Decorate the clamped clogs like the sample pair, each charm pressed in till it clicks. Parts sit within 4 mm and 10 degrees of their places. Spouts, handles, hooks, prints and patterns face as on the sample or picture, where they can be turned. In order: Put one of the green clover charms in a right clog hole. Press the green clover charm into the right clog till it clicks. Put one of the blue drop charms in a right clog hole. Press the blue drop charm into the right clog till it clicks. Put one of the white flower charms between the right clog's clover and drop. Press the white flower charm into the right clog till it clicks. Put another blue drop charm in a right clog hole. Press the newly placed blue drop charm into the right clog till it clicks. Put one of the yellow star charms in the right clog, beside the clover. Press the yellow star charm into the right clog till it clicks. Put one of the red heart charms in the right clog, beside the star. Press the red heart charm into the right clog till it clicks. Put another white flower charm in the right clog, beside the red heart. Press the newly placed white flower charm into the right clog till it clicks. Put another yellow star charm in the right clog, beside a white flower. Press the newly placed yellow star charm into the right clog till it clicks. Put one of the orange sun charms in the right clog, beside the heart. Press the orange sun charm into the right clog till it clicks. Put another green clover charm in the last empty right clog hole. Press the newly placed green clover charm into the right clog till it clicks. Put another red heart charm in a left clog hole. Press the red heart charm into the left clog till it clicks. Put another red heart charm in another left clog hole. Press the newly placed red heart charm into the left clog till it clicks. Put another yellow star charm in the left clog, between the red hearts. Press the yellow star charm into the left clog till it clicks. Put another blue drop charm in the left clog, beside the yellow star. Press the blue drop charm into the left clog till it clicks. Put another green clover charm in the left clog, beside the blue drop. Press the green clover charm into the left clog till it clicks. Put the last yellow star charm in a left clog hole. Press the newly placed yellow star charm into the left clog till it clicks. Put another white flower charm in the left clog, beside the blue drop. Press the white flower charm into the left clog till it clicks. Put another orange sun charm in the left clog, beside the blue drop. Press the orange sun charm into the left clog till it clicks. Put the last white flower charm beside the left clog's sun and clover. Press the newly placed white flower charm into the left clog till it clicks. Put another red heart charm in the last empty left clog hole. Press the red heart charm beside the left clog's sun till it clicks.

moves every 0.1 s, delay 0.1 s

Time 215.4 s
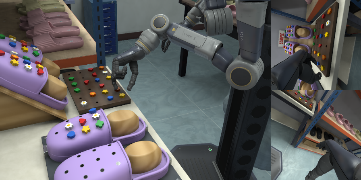C531 R550628561500600500400500491096t515488623i521606624m504606625r487607622l472604602e573574492 L489618453492583445599501487017t515476624i515431625m506457574r490460566l478461559e582594435

L500493496518496500500
L500494496518496499500
L500494496517496499500
L500495495517496499500
L499496494518496498500
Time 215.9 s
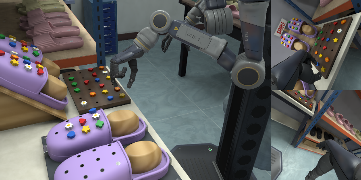C531 R550628561500600500400500491096t515488623i521606624m504606625r487607622l472604602e573574492 L489615452496597476600503495017t515476624i515431625m506457574r490460566l478461559e585594436

L499497495517496498500
L500498496513497499500
L500498498508498499500
hold
hold
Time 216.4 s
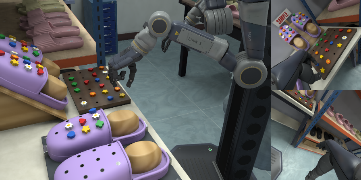C531 R550628561500600500400500491096t515488623i521606624m504606625r487607622l472604602e573574492 L488614450500600500600500502017t515476624i515431625m506457574r490460566l478461559e585594438

L501500500500500500500
hold
Li500499500
Lt500504501i500494501m500500504
Lt500515502i500485502m499495521
Lt500527501i503473501m498473543
Lt500531498i507472498m499448545
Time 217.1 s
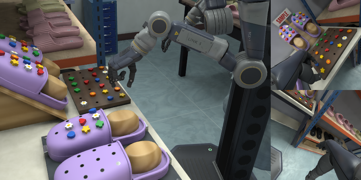C531 R550628561500600500400500491096t515488623i521606624m504606625r487607622l472604602e573574492 L489614450500600500600500502032t515484626i515420627m505456588r490460566l478461559e585594438

Lt500523496i505481497m500447528
Lt500512497i506491497m502461508
Lm502482500
hold
Lt500493502i501500500m500503500
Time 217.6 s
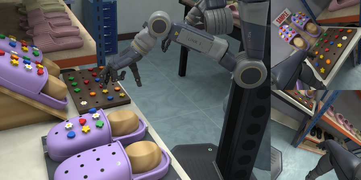C531 R550628561500600500400500491096t515488623i521606624m504606625r487607622l472604602e573574492 L489614450500600500600500502096t515512623i523398626m506396626r490460566l478461559e585594438

L501500500500502500500t500488502i500508500m500512500
L501501500500505500500t500488501i500509500
L501502500500507500500t500489500m500512500
L501501500500507500500t500491499i500508499m500512500
L501501500500507500500t500489500i500509500m500512500
